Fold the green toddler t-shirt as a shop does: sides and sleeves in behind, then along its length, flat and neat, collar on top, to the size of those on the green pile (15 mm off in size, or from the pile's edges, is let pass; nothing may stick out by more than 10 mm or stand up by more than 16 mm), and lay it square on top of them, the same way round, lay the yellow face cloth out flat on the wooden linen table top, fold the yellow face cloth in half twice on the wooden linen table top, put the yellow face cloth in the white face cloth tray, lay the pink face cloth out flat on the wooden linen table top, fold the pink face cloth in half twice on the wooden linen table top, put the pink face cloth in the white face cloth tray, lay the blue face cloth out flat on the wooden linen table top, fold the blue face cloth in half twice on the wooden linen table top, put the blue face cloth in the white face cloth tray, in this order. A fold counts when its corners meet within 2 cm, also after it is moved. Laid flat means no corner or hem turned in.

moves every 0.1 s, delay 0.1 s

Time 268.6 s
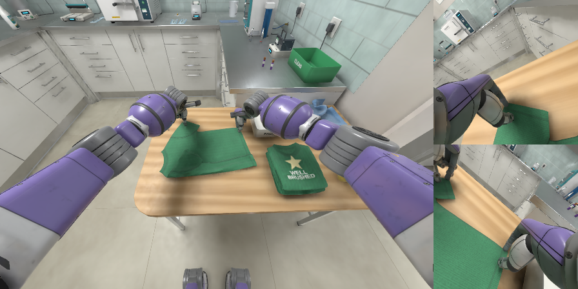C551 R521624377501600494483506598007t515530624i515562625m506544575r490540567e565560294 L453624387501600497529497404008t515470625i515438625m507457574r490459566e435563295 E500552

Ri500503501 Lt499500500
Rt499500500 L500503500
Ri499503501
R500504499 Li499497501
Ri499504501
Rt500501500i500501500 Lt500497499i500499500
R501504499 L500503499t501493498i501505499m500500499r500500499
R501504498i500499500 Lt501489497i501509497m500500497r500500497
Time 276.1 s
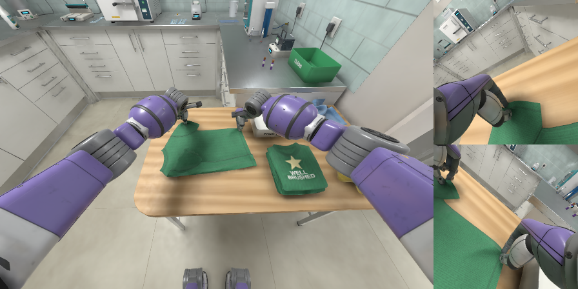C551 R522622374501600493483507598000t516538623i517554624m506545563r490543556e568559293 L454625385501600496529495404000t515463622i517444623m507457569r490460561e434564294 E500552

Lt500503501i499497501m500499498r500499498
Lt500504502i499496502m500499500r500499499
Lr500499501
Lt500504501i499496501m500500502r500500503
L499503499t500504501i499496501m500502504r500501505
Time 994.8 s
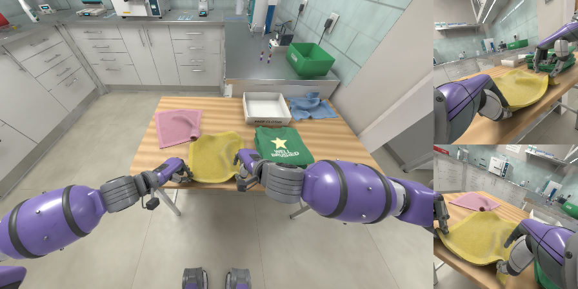C551 R512612313476597510493488599021t515522624i516572626m506544574r490540566e599564265 L470619309546588511470527408000t514461625i517447626m506455563r490457556e380566240 E500552

R505493507494502495500i499502500
R505493507494502494500t500497500i500503500e495490514
R504493505494502495500i500502500e495490514
R503495504496501497500
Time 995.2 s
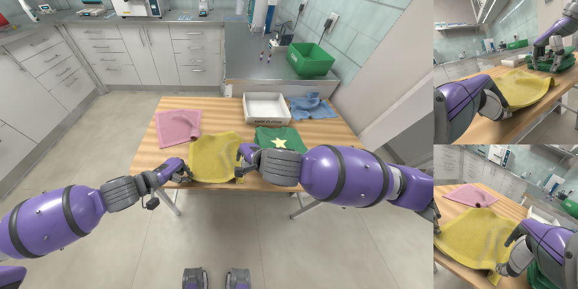C551 R515609315484599502496497600026t515518624i515576626m506544574r490540566e597561270 L470619310546588511470527408000t514461625i517447626m506455563r490457556e380567240 E500552

hold
hold
hold
R502501498500503499500
R504503496500506498500
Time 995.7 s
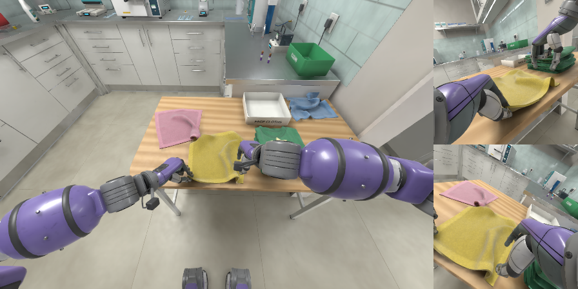C551 R515608316486599500496500600027t515517624i515576626m506544574r490540566e597559272 L470619309547588511470527408000t514461625i517447626m506455563r490457556e380566240 E500552

R505507495500508496500
R504511495500509496500
R503516496500510496500
R502518498499509496500
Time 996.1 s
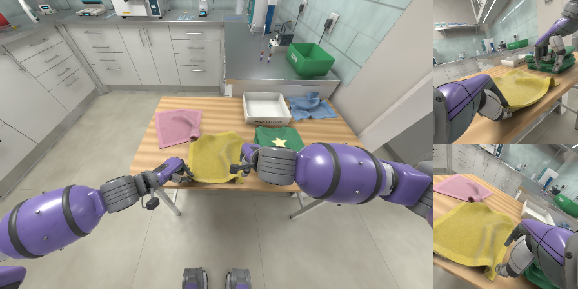C551 R517612314490600501508500600027t515517624i515576626m506544574r490540566e594563272 L470619309546588511470527408000t514461625i517447626m506455563r490457556e380566240 E500552

R501520499
R500519499500502499500
R500512500
R500505500
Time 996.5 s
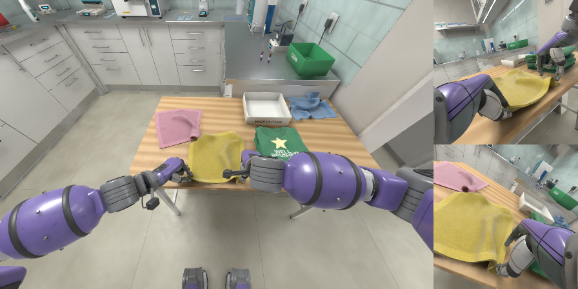C551 R518619314493600501515500599027t515517624i515576626m506544574r490540566e592567272 L470619309546588511470527408000t514461625i517447626m506455563r490457556e380566240 E500552

hold
hold
hold
R500501500
R500502500
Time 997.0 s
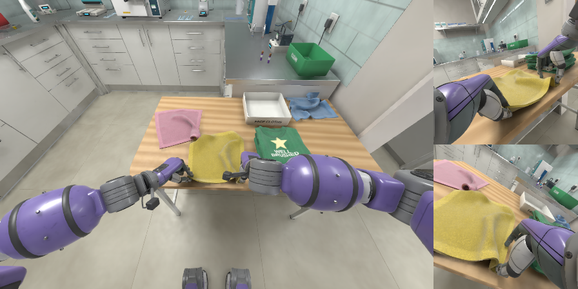C551 R518620314493600501515500599027t515517624i515576626m506544574r490540566e591567272 L470619309546588511470527408000t514461625i517447626m506455563r490457556e380566240 E500552

R500503500
R500503500
R500503500
R499504500
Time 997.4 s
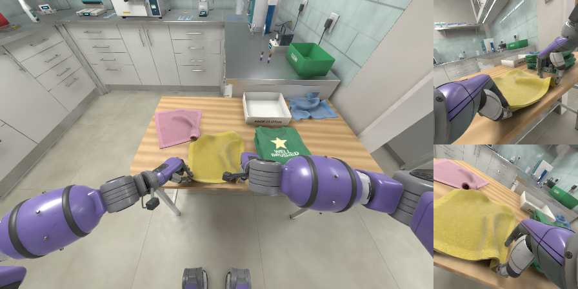C551 R518621314493600501515500599027t515517624i515576626m506544574r490540566e591568271 L470619309546588511470527408000t514461625i517447626m506455563r490457556e380566240 E500552

hold
R500503500i500499500
Rt501505500i501495500m500500499r500500499
Rt501510499i501490499m500500497r500500497
Rt501513498i501487498
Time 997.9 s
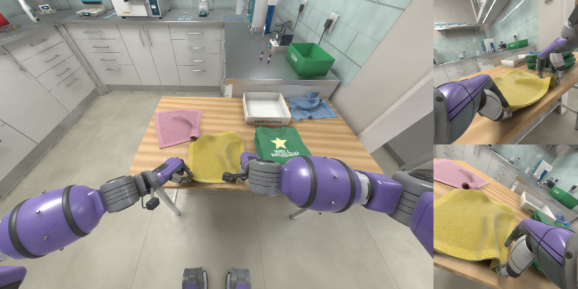C551 R518621314493600502515499599027t515517624i515575625m506544574r490540566e591568271 L470619309546588511470527408000t514461625i517447626m506455563r490457556e380566240 E500552

Rt501513498i501487497m500500497r500500497
Rt500507499i500493499m500500497r500500497 L500500500
R500502500t500501500i500499500m500500497
R500502500t500498501i500502501m500500497r500500497
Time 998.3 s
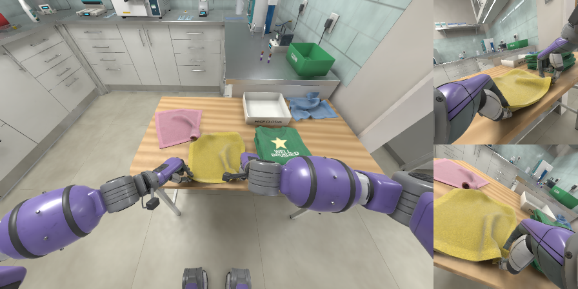C551 R518622314493600501515500599006t516531622i516562623m506544570r490540562e591568271 L470619309547588511470527408000t514461625i517447626m506455563r490457556e380566240 E500552

R500503500m500500497r500501498
Rt499497501i499503501m500500499
R500503500m500500501r500501501
Ri499504501m500500503r500500502
Rm500500502r500500503
